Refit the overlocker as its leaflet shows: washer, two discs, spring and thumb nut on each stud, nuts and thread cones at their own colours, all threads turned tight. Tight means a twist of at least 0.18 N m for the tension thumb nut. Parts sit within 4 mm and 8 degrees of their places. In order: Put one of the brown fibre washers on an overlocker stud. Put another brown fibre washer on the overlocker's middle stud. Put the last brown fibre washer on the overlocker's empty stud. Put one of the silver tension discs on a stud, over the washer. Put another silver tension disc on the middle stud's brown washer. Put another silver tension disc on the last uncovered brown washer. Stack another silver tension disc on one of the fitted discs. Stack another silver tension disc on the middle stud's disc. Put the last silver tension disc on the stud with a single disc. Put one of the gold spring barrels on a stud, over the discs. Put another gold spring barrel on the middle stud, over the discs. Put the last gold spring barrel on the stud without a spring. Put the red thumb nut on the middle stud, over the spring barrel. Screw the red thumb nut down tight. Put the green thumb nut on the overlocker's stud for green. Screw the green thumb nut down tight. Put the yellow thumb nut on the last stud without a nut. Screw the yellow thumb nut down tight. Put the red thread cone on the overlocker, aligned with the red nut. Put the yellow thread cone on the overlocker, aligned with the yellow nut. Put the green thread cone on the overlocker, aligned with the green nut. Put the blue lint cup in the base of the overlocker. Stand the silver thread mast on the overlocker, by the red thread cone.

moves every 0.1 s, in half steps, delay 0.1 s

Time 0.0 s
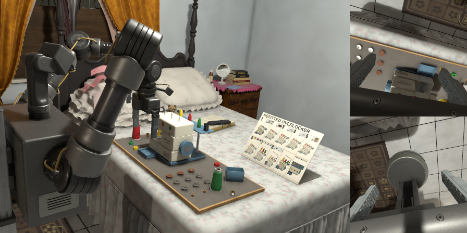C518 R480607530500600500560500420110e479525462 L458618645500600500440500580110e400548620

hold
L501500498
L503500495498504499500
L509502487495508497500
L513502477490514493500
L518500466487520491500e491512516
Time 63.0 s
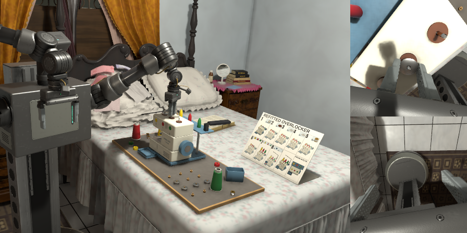C518 R405607534500600500431500427110e338525523 L504645705500600500457500410029e491557647

L500520500
hold
hold
hold
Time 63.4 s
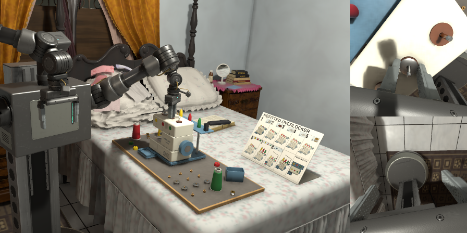C518 R405607534500600500431500427110e338525522 L504648705500600500457500410029e493559647

L500502500500500500514
hold
hold
hold
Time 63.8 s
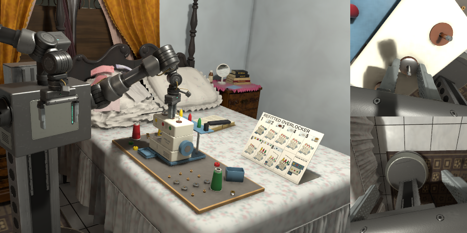C518 R405607534500600500431500427110e338525522 L504648705500600500457500410038e493559647

hold
hold
L500488500
L500464500
L499434494
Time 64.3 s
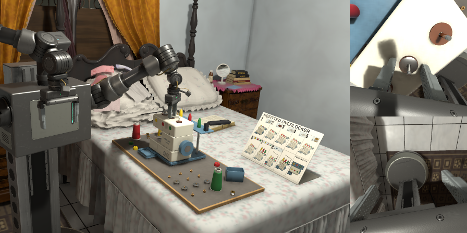C518 R405607534500600500431500427110e338525522 L505645705500600500457500410043e491557647

L499408484
L504416459
L510454425
L514498398e474492414
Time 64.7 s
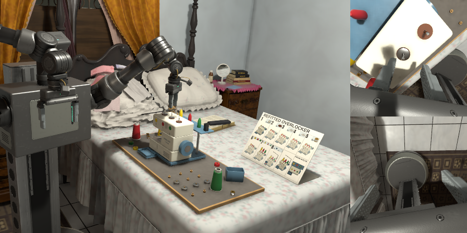C518 R405607534500600500431500427110e338525523 L505630697500600500457500410043e484549639

L515532389500500500500
L514548391
L513554393
L515554394
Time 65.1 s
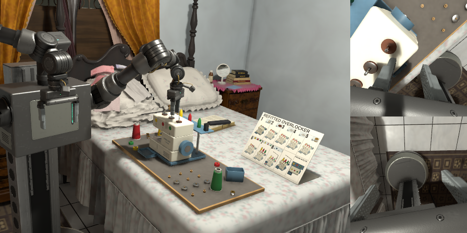C518 R405607533500600500431500427110e338525523 L508636678500600500457500410043e482552625

L515554394
L514552391
L514552391
L513554393
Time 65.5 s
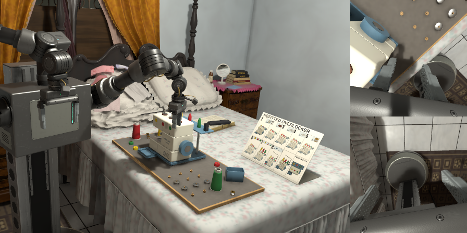C518 R405607534500600500431500427110e338525523 L512648653500600500457500410043e478562604

L515556394e471534436
L513562403
L512574411
L509592431
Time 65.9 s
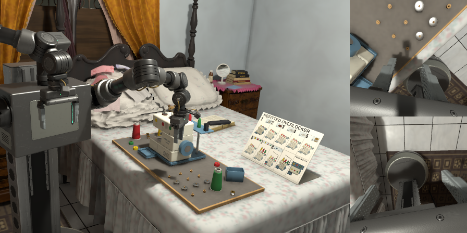C518 R405607534500600500431500427110e338525523 L514661633500600500457500410043e474571591

L507606454
L504616476
L501620491
L500608500e524570497
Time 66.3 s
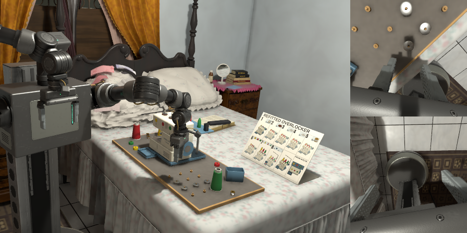C518 R405607534500600500431500427110e338525523 L515683627500600500457500410043e478588586

L501586503
L501556503
L499526502
hold
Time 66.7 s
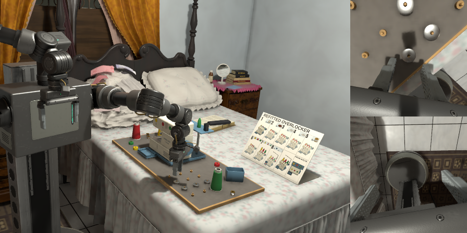C518 R405607534500600500431500427110e338525523 L515695627500600500457500410043e481597587

hold
L500502500
L500506500
L502528501
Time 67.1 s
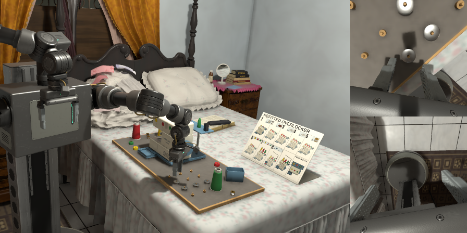C518 R405607534500600500431500427110e338525523 L515695627501600500457500410043e481597587

L502552501
L502560501
L500550500
L500530500
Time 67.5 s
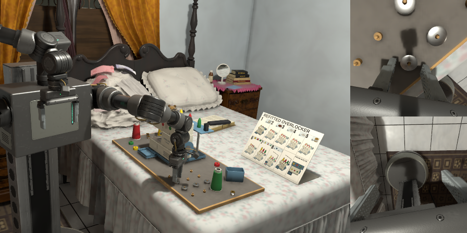C518 R405607534500600500431500427110e338525523 L516704627500600500457500410043e482603587

hold
hold
L500502500500500500460
L500502500500500500460
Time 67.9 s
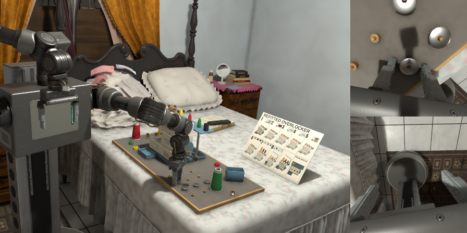C518 R405607534500600500431500427110e338525523 L516707627500600500457500410042e483606587

L500502500500500500460
L498502499500500500470
L500498500
L500482500
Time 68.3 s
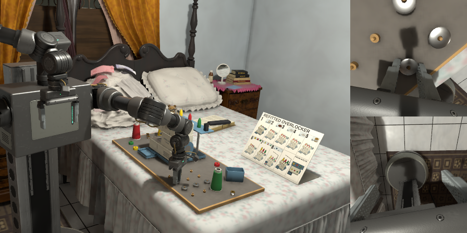C518 R405607534500600500431500427110e338525523 L516707627500600500457500410029e482606587

L500460500
L499428502
L500402507e488416507
L499390519e488404514
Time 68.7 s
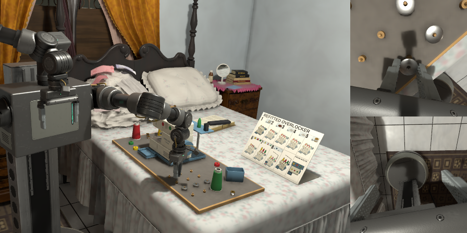C518 R405607534500600500431500427110e338525523 L516696627501600500457500410029e481600586

L500388532
L499394548
L499402562
L498412577
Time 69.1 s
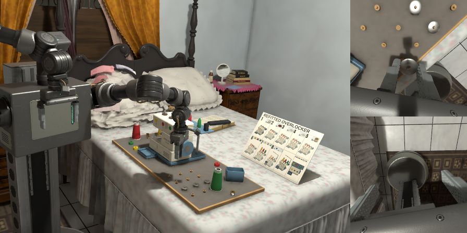C518 R405607533500600500431500427110e338525523 L515671636501600500457500410029e480579592

L500420585
L500426592
L500430595
L499430597
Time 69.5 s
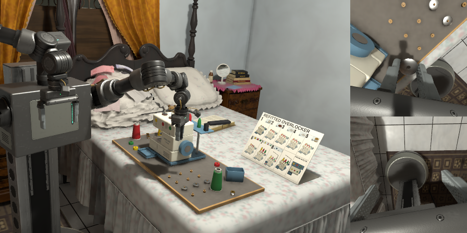C518 R405607534500600500431500427110e338525522 L515657652501600499457500410029e482570601

L498432595e507442578
L498432595e501440580
L499430597e488428589
L499430597e484432591
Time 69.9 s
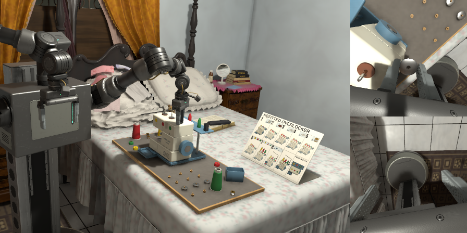C518 R405607534500600500431500427110e338525523 L515641673500600500457500410029e484556622

L497434593
L498458574
L500484553
L502500526
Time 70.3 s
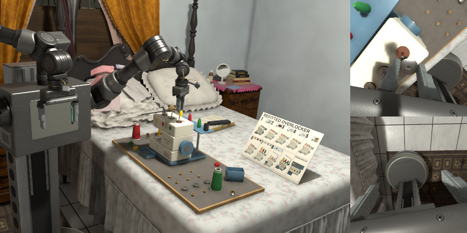C518 R405607534500600500431500427110e338525522 L514631688500600499457500410029e482549634

hold
L500502500
hold
hold
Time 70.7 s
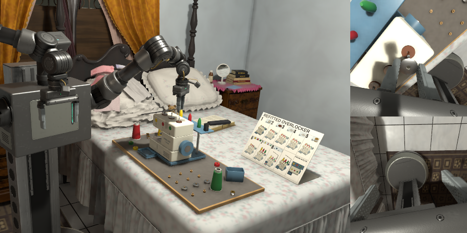C518 R405607534500600500431500427110e338525522 L515631690500600500457500410029e483549636

L500522500
L500542500
L500554500
L500554500
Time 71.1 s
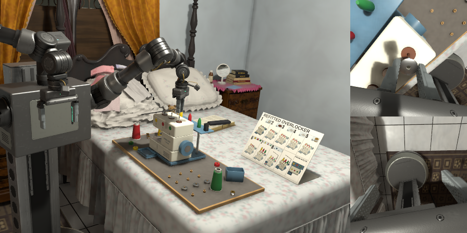C518 R405607534500600500431500427110e338525523 L515636690500600500457500410029e485551636

L500548500
L498540499
L498534499
L498530499
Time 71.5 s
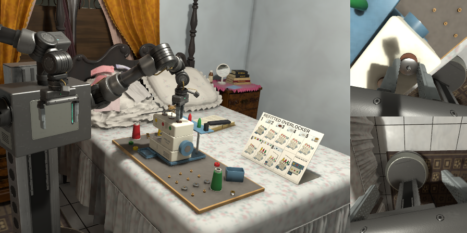C518 R405607534500600500431500427110e338525523 L515646690500600500457500410029e490558636

L500520500
L500510500
hold
hold
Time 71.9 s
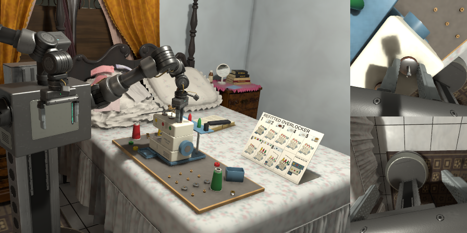C518 R405607534500600500431500427110e338525522 L515648690500600500457500410029e491559636

L500502500500500500514
L500502500
hold
hold
L498498499
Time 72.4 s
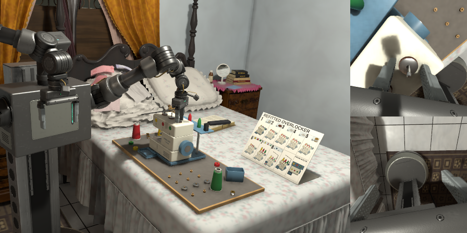C518 R405607534500600500431500427110e338525522 L515649690500600500457500410043e491559636

L500476500
L501450498
L508430488
L515432474
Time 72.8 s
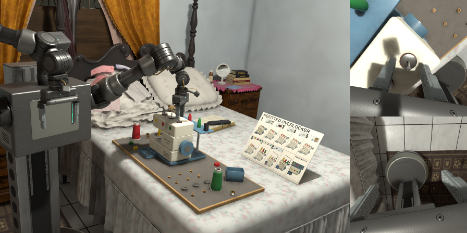C518 R405607534500600500431500427110e338525523 L515642690500600500457500410043e489556636

L531476451e477480477
L545528431e498510464
L553562422e513532460
L556566422
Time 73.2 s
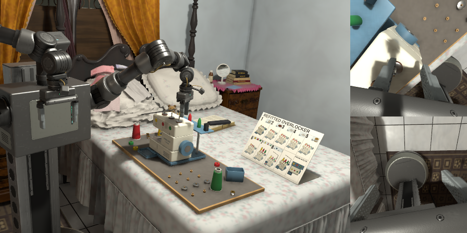C518 R405607534500600500431500427110e338525523 L523641677500600500457500410043e486555629

L553564422
L551562421
L551562421
L553564422
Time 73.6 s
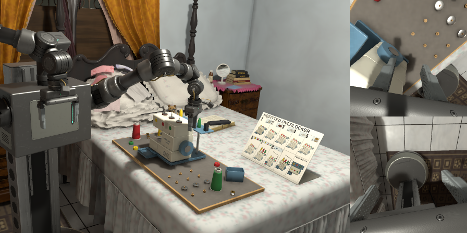C518 R405607534500600500431500427110e338525523 L533652664500600500457500410043e489562623

L553564422
L553564422
L551562421
L552564424
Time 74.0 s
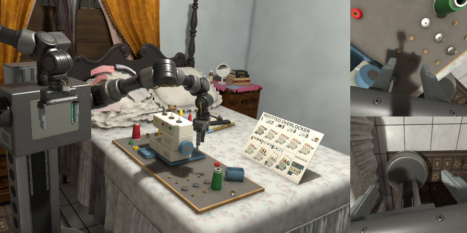C518 R405607534500600500431500427110e338525523 L545666646500600500457500410043e494574617

L549570429
L543578437
L527592460
L514600483e519562501
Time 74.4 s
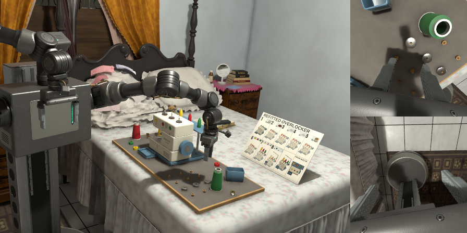C518 R405607534500600500431500427110e338525523 L553681633500600500457500410043e498587616

L504590498
L502568501
L499538502
hold
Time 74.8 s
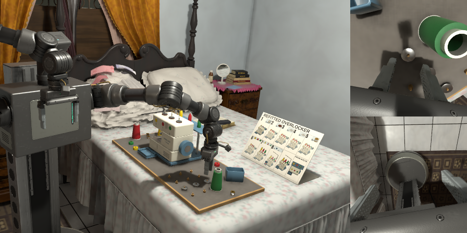C518 R405607534500600500431500427110e338525523 L554695633500600500457500410043e501596617

hold
hold
hold
L503528499
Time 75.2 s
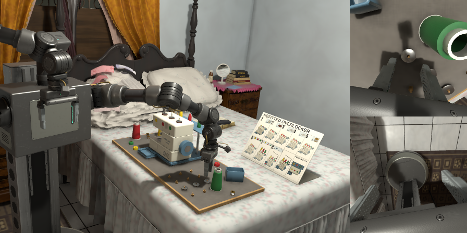C518 R405607534500600500431500427110e338525523 L553695633500600500457500410043e501596617

L503552499
L500562500
L502550501
L500530500
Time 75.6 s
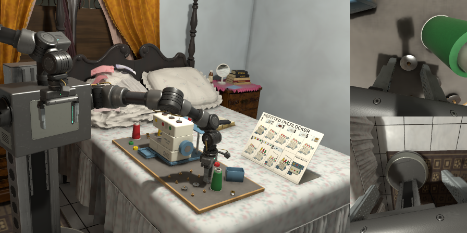C518 R405607534500600500431500427110e338525523 L554704633500600500457500410043e502602617

hold
hold
L500500500500500500460
L500502500500500500460
